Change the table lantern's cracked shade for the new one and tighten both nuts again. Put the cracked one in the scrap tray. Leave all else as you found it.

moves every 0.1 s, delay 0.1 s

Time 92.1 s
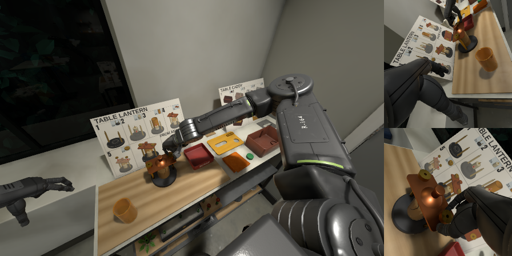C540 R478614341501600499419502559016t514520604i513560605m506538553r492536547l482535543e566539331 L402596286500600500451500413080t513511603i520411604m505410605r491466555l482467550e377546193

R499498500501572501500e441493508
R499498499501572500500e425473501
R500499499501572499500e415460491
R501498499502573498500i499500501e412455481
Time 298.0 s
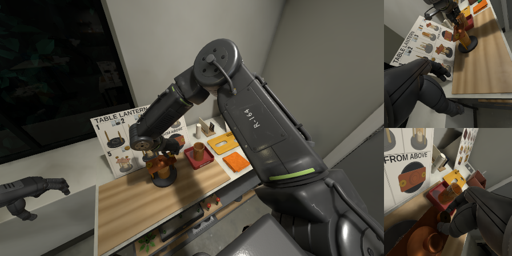C540 R478613341500600500578500562011t513522604i513555605m506538552r492536547l482535543e517520322 L402596286501600500451500413060t513497605i520424605m505424605r491466555l482467550e377546194

R502500500500467500500t500499500i500501500
R502500500500451500500e525492505
R502500500500440500500t500499500i500502500
R502500499499435500500t499499500i500503500e553505517
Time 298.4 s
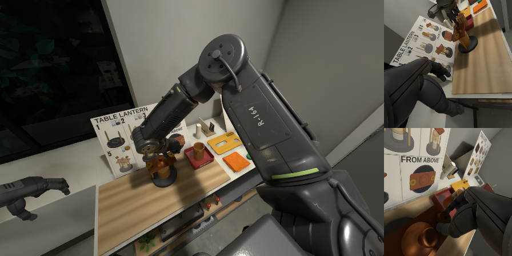C540 R478613342501600500557499582014t514520604i513556605m506538552r492536547l482535543e520518322 L402596286501600500451500413060t513497605i520424605m505424605r491466555l482467550e377546194

R502499498499433500500t499499500e571522525
R501499498499432501500e585539527
R501499499500432501500t499500500i500501500m500499503r500499502l500499502e590552522
R502499500501432502500i500501500m500499506r500499503l500499504e587556512
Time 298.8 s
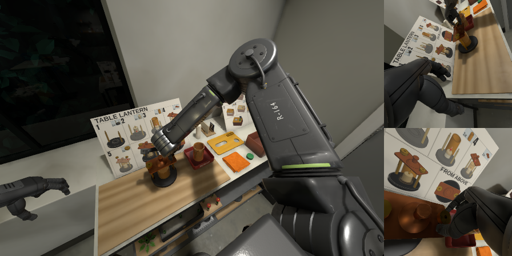C540 R478613341501600499487502599017t514518604i513559605m506538552r492536547l482535543e540523329 L402596286501600500451500413060t513497605i520424605m505424605r491466555l482467550e377546194

R502499500501433502500i500501500m500499506e577553503
R503499500501433502500m500500504l501499503e558536496
R502499501500437502500t500499500m500500503r500500502l501499502
R501498502500442502500l501499502e517504496
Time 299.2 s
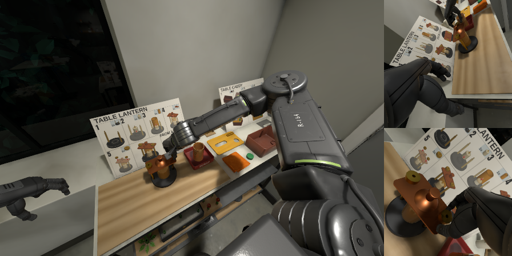C540 R477613340503600499423503563017t513518604i513560605m506536559r492535550l482533547e564538331 L402596286501600500451500413060t513497605i520424605m505424605r491466555l482467550e377546193

R500497502500446502500m500500502
R499497502500448502500i500498500r500500502l500500501
R499497501500447503500
R500498500499443502500
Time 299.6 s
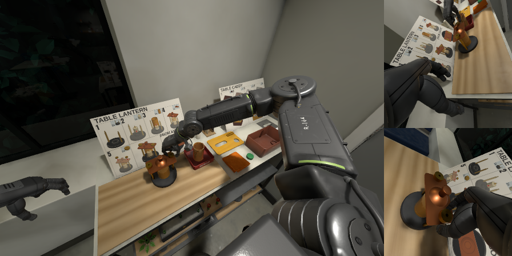C540 R478613341503600501400503505018t513518604i513561605m506536561r492535552l482532549e568541331 L402596286501600500451500413060t513497605i520424605m505424605r491466555l482467550e377546194

R500499499498438502500r500499501
R500499498498434502500e463524511
R500499498498433502500
R500498498499440501500r500500501e452509508
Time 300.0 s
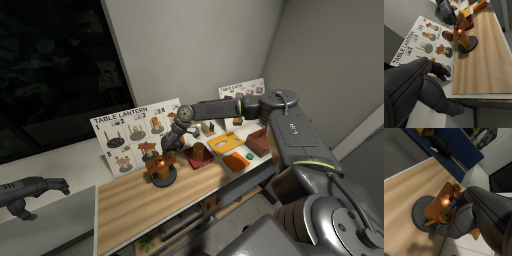C540 R478613341502600501418502442019t513518604i512562605m506536561r492534554l482532549e562551334 L402596286501600500451500413060t513497605i520424605m505424605r491466555l482467550e377546193

R500499498499451501500e456499505
R500499498500468500500
hold
hold
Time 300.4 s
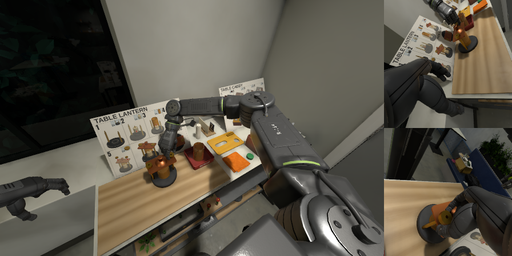C540 R478613341500600500464499407018t513518604i512561605m506536561r492534555l482532549e549552336 L402596286501600500451500413060t513497605i520424605m505424605r491466555l482467550e377546193

R502499500l500500501
Rm500500501
Rr500500501
R501500500500501500500t500505500i500495500
R500499499500503500500
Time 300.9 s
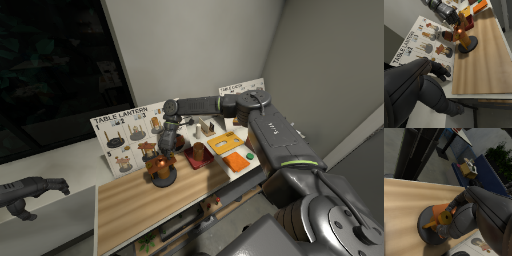C540 R478613341500600500469500405018t513518604i512561605m506536562r492534555l482532550e548552336 L402596286501600500451500413060t513497605i520424605m505424605r491466555l482467550e377546193

R501499499500505500500t500505500i500497500
R501499500500507500500t500504500i500501500
R501500500500514500500t500503499i500496499
R501500500500525500500t501507498i501489498m500500498r500500498l500501498e519496498
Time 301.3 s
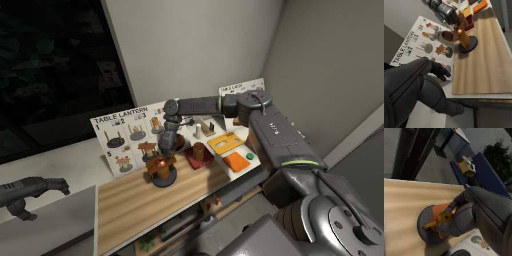C540 R478613341501600500465500406013t513522605i512559606m506536562r492534556l482532550e549552336 L402596286501600500451500413060t513497605i520424605m505424605r491466555l482467550e377546193

R501500499501539500500t501511497i502484496m500500497l501500498
R501500500501553500500t501512497r500500497l501500498e540489493
R501499500501563501500m500500497l501500498e543482490
R501500501501568501500r500500498
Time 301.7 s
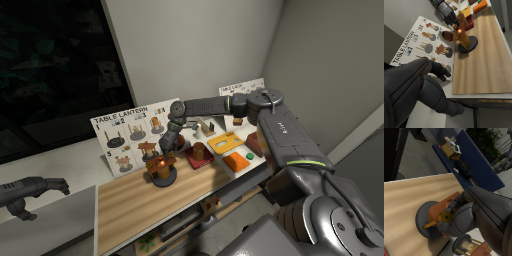C540 R478613341502600501434502425011t513523604i513557605m506536560r492534553l482533548e557550335 L402596286501600500451500413060t513497605i520424605m505424605r491466555l482467550e377546194

R501499501500566502500m500500497r500500498l500500498e523461488
R501499500500558503500r500500498l500500498
R502499500500550503500e494454490
R502500498499545502500m500500497r500500498l500500498e496475494
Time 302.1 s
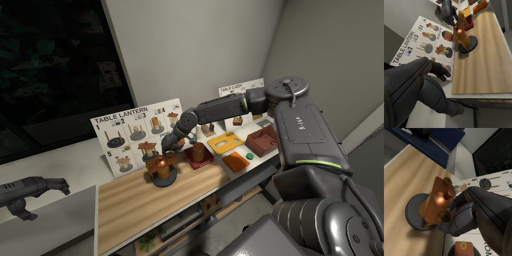C540 R477613342502600501401502489011t514524604i513557605m506536556r492534551l482533546e565539332 L402596286501600500451500413060t513497605i520424605m505424605r491466555l482467550e377546194

R502500497499548501500e506511501
R502500498500555501500r499500498l500501499e508534506
R502498501501563501500
R502498502502569502500t503510497m500501499r500501499l500501499
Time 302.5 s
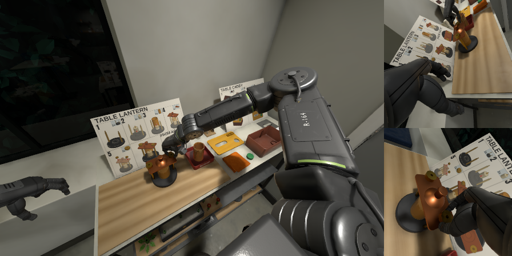C540 R478613340502600499409503541010t511524604i512558605m506537554r492534549l482533544e567536330 L402596286501600500451500413060t513497605i520424605m505424605r491466555l482467550e377546194

R501498501502571501500e454504511
R500499500502572501500e435482507
R501499499502571500500e420462498
R501499500502571499500t500512497r499501499l500501500e413453487
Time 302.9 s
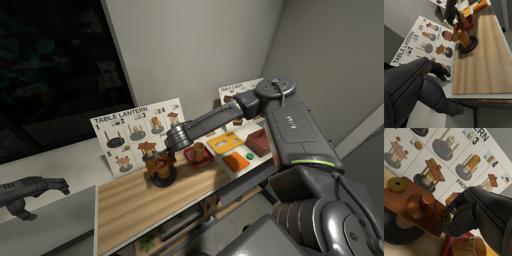C540 R477613341500600498463502593011t513523604i513556605m506537553r492535548l482534543e556540334 L402596286501600500451500413060t513497605i520424605m505424605r491466555l482467550e377546194

R502499500502571498500e413453477
R502498500501571498500e418459470
R502498500501564499500e433471471
R502498500501553499500
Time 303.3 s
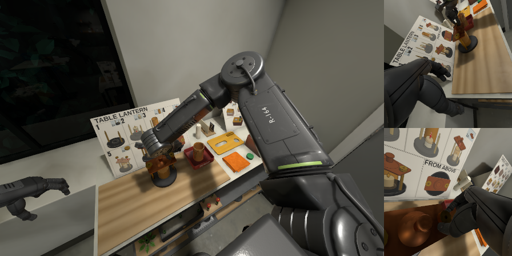C540 R478613341500600499540501592012t512522604i513555605m506537553r491536547l482535543e529525329 L402596286501600500451500413060t513497605i520424605m505424605r491466555l482467550e377546194

R502498499501535500500
R502499499
Rt503514497i501489497
hold
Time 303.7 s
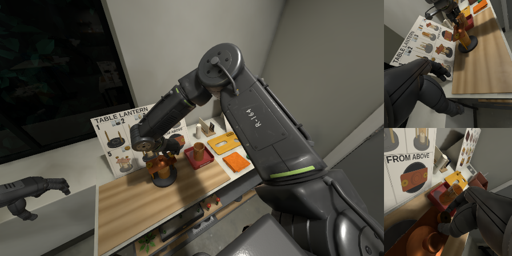C540 R478613341500600501577500563012t511522604i513555605m506537553r491536547l482535543e519523324 L402596286501600500451500413060t513497605i520424605m505424605r491466555l482467550e378546194

hold
hold
R502499500499494500500t501509498i501493498e499497498
R501499500500484500500t500501500i500499500
